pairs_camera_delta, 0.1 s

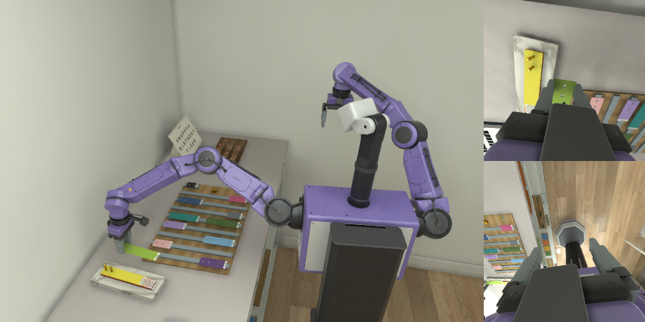R 378 -148 1601, -1 84 54, 100 6 -7, 94. L -432 310 1470, -6 83 55, 29 -51 81, 39. Base. Camera 1998, 1 -84 -54

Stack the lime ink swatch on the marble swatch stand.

R: position x=+0 y=+0 z=+0 rotation rx=+0.0 ry=+0.1 rz=-0.1 | L: position x=-36 y=+27 z=-39 rotation rx=+0.0 ry=+0.2 rz=+1.9 grip=-6 | base forward=+0 left=+0 turn_left=+0.0
